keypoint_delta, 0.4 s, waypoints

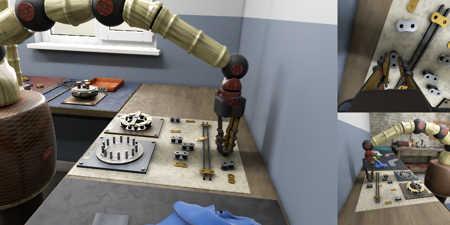R 210 428 783, 0 100 0, -95 0 -32, 22. Base. Camera 1261, 1 37 93, 100 -4 0

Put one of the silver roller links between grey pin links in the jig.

R477465495480500495523500507
